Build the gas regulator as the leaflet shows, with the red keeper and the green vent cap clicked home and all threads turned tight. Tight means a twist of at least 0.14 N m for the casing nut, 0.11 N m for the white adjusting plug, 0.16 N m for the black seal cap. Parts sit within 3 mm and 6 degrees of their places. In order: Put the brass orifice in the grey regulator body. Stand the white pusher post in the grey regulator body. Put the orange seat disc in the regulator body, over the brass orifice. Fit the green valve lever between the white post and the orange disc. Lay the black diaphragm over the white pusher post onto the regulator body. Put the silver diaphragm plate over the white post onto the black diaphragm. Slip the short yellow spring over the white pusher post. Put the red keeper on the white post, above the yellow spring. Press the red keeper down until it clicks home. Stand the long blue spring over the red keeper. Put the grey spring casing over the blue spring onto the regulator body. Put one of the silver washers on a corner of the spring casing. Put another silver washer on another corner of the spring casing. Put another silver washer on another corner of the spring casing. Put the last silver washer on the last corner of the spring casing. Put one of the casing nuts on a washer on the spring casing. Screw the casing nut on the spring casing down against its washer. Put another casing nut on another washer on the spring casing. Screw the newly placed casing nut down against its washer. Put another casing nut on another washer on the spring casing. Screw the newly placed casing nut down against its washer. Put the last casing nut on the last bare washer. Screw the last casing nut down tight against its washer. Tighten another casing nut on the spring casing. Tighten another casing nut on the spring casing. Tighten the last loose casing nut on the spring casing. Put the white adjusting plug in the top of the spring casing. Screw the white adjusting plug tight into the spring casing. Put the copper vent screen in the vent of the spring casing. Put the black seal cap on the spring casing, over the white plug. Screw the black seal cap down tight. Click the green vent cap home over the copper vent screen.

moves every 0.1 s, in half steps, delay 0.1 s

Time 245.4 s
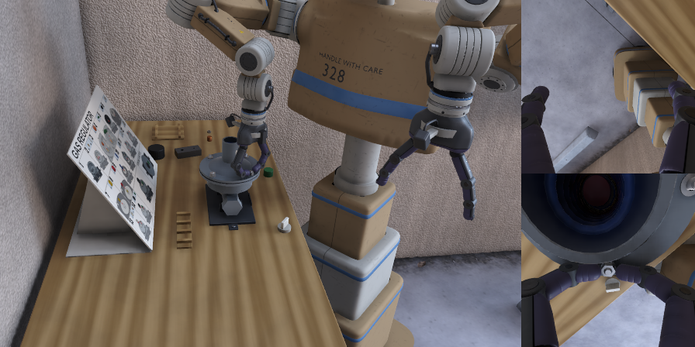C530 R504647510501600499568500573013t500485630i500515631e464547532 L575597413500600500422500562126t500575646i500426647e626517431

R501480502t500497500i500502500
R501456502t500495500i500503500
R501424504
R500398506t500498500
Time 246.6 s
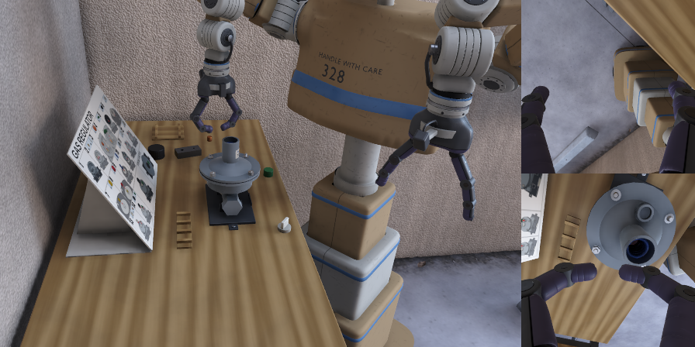C530 R481620515501600498588500547021t500481630i500518631e456531560 L575597413500600500422500562126t500575646i500426647e626518431

R470552601501546502500e474544587
R485548597500542500500e485542584
R494542568500528500500
R497536534501514502500
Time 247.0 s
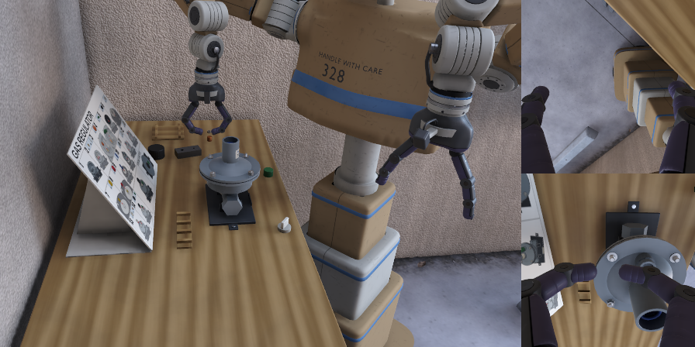C530 R473634537501600498599499511021t500481630i500518631e450542579 L575597414500600500422500562126t500575646i500426647e626518431

R499520511
hold
hold
hold
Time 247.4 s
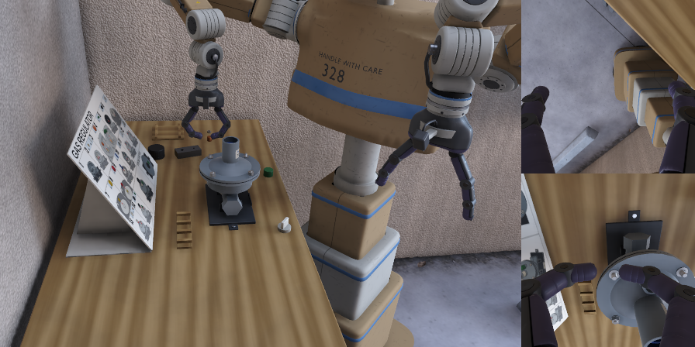C530 R472638539501600499600499507021t500481630i500518631e450546582 L574597413500600500422500562126t500575646i500426647e626518431

hold
hold
hold
R504496499
hold
